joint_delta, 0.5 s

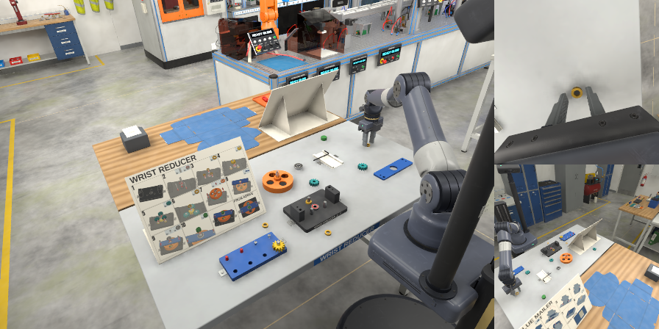R joints 30 65 48 0 68 -30, 593 -309 21, -1 0 -100, 1 -100 0, 36. Torso joints 526. Base. Camera -291 805 834, 74 -38 -56, -51 -86 -8

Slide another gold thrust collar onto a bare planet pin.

R500508498500493500464
